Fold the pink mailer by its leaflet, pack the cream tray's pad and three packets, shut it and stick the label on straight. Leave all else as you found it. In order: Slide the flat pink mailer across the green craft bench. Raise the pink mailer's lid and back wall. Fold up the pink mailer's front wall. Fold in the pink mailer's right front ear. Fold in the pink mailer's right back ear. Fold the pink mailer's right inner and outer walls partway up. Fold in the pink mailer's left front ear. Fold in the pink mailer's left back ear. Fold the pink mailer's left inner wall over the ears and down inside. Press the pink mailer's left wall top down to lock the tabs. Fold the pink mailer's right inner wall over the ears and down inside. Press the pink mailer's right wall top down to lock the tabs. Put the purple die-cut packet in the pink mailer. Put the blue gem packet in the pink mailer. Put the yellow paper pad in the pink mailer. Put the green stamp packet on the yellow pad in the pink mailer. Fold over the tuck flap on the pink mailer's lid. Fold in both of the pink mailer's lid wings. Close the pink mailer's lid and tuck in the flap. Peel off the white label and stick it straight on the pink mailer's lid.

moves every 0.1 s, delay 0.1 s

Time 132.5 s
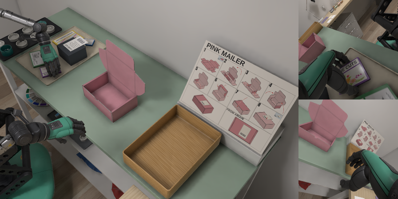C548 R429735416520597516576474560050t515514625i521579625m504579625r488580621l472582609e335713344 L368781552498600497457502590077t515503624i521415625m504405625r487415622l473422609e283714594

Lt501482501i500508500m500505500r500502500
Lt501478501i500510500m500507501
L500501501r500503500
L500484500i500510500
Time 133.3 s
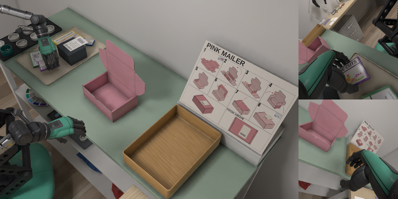C548 R429735416520597516576474560050t515514625i521579625m504579625r488580621l472582609e335713344 L369767552498600497457502590070t515499625i521415625m504412625r487414622l473415609e282712594

L534470493500497501500e535512503
L549484489500496500500e550517501
L557492486500495500500e557518497
L558498480500494500500e559518492
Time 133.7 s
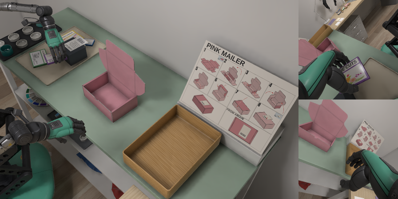C548 R429735416520597516576474560050t515514625i521579625m504579625r488580621l472582609e335713344 L384756549497600496453502588070t515499625i521415625m504412625r487414622l473415609e294715595

L557498475500494499500e557513488
L552500467501493499500
L548501461501493499500
L545501456500493499500
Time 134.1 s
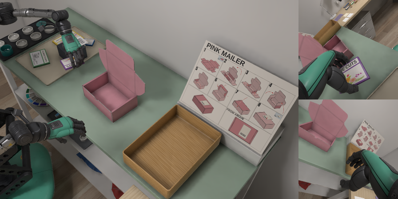C548 R429735416520597516576474560050t515514625i521579625m504579625r488580621l472582609e335713344 L409755535497600496444501583070t515499625i521415625m504412625r487414622l473415609e323722588

L544501454500492499500
L543502453500492499500t499482500r501504500e544499472
L543502453500492499500
L545502454500493498500
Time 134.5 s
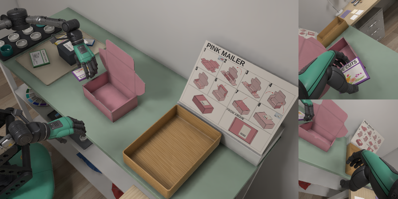C548 R429735416520597516576474560050t515514625i521579625m504579625r488580621l472582609e335713344 L427755517497600496436501577070t515499625i521415625m504412625r488414622l473415609e342722577

L546502456500494498500
L549501460
L548501465501498499500
L532501478
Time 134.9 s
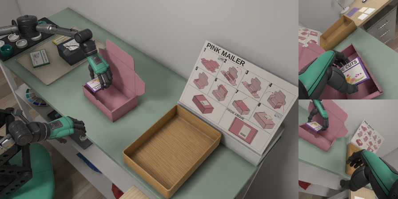C548 R429735416520597516576474560050t515514625i521579625m504579625r488580621l472582609e335713344 L444756502497600496432501573070t515499624i521415625m504412625r488414622l473415609e354721563

L512501491
hold
hold
L500500501t501482500
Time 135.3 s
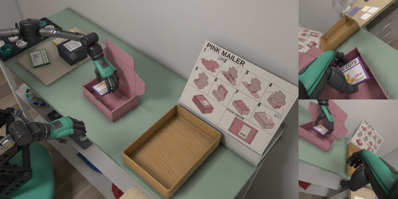C548 R429735416520597516576474560050t515514625i521579625m504579625r488580621l472582609e335713344 L449756498498600497431501573070t514499624i521415625m504412625r488414622l473415609e360720553

hold
L504507502
L509520506
L510533507e502510492
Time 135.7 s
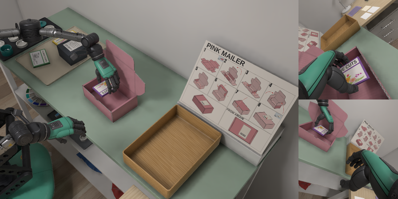C548 R429735416520597516576474560050t515514625i521579625m504579625r488580621l472582609e335713344 L451758499498600496431501573070t515499624i521415625m504412625r488414622l473415609e360720553

L507539505e500513493
L503539502e498515495
L500537500
L500532501
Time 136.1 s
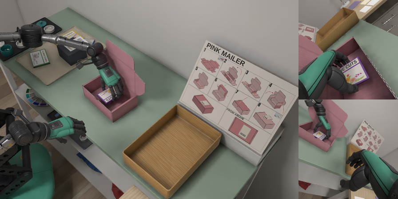C548 R429735416520597516576474560050t515514625i521579625m504579625r488580621l472582609e335713344 L453775500498600496431501573070t515499624i521415625m504412625r488414622l473415609e361727549

L500524501
L499515501
L498506502
L497503503t501491501i500506500r500502500
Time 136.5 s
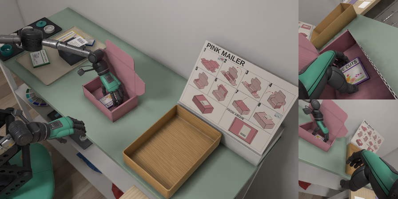C548 R429735416520597516576474560050t515514625i521579625m504579625r488580621l472582609e335713344 L453781501499600496431502573070t515499624i521415625m504411625r488414622l473415609e360730549

L498503502500499501500t500501500i500501500r500501500
Li500499500m500500501r500499500l500499500
Lt500501500i500498500m500499500r500498500l500498500
Lt500501500i500498500m500498500r500497500l501499500
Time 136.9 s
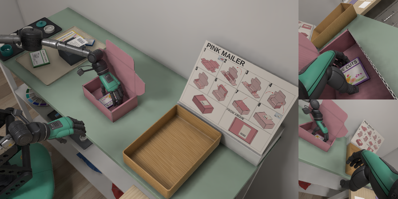C548 R429735416520597516576474560050t515514625i521579625m504579625r488580621l472582609e335713344 L453781501499600496431503572074t515501624i521413625m504410625r488413622l473414609e360730549

Lt500502500i500497500m500497500r500497500l501499500
Lt500505500i500491500m500493500r500492500l500492498
Lt500506500m500491501l499490497
Lt500506500m500491501r500494500
Lm500491501
